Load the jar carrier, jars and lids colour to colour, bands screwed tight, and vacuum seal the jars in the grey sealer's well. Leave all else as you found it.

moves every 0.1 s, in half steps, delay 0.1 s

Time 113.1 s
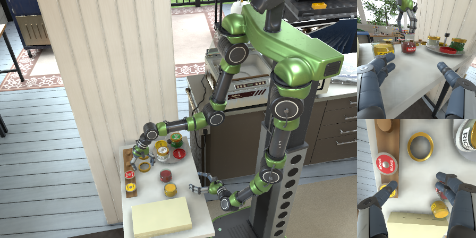C539 R433844575502600501591498542080t500451646i512548646m488548647e531780604 L507858559411501546547501589088t500553646i512448647m488448647e590783507

R432518398498486502500
R445514419498488500500
R463510444
R482506469500496500500
R493502486500498502500
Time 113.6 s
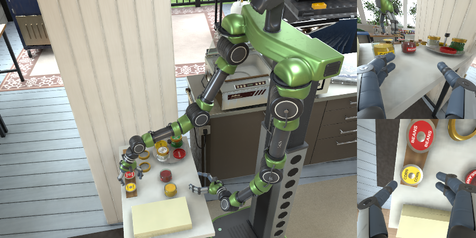C539 R419848554502600501586498551080t500451646i512548646m488548647e512771593 L507858559411501546546501589088t500553646i512448647m488448647e590783507

hold
R500500500
hold
hold
hold
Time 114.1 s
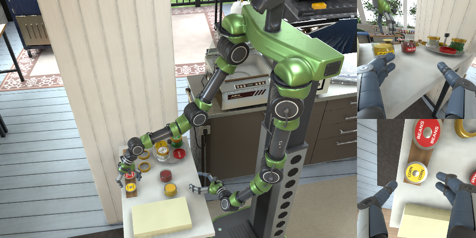C539 R418848552501600501586498551080t500451646i512548646m488548647e510769592 L507858559411501547547501588088t500553646i512448647m488448647e590783507

R500512502t500503500i500497501m500497500
R500524504i500496501
R498544504t500511499i500490500m500491500
R500554502t500502500i500498500m500498500
R500552500t500510499i500492499m500492499
